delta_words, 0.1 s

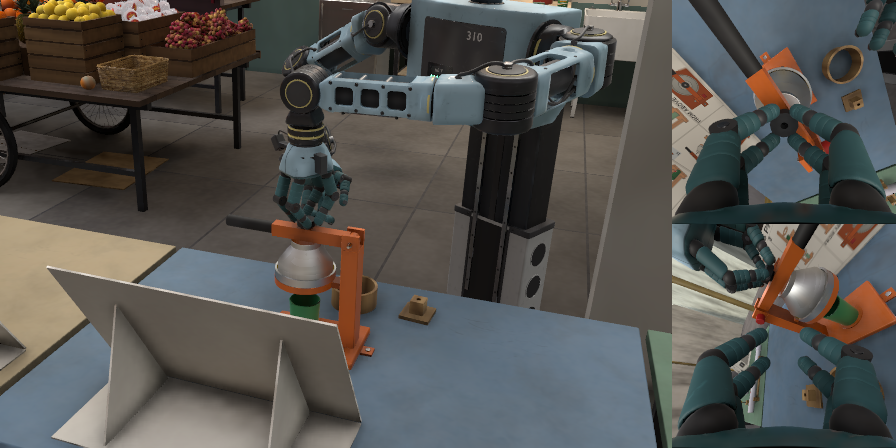R 2 509 1249, 16 26 -95, -47 87 16, 32, tips 18 -24 131, 19 24 131, -19 24 131, -19 -24 131. L -35 472 1109, 2 100 2, 78 -3 62, 9, tips 19 13 130, 19 -12 130, -19 -12 129, -19 12 130. Base. Camera 719, 1 40 92, 100 -3 0

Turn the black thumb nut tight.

R right 0 tipaway 0 close 1t500500500i500500500m500500500r500500500 L left 1 down 1 near 3 close 2t500500500i500502500m500499500r500499499 B500500500
